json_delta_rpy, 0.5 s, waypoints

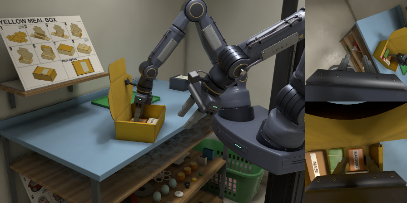R 475 -288 853, 18 -11 -98, -50 -87 0, 57. L 456 175 1015, 42 -38 -82, 0 -91 42, 40. Base. Camera 815 947 1346, -30 -90 -31, -95 31 1

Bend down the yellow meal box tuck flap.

{"right": {"position": {"x": -20.2, "y": 29.7, "z": 103.7}, "rotation": {"roll": 1.9, "pitch": -4.4, "yaw": 6.0}}, "left": {"position": {"x": -0.6, "y": 0.0, "z": 0.3}, "rotation": {"roll": 0.0, "pitch": -0.1, "yaw": 0.0}}, "base": {"forward": -0.1, "left": 0.0, "turn_left": 0.0}}
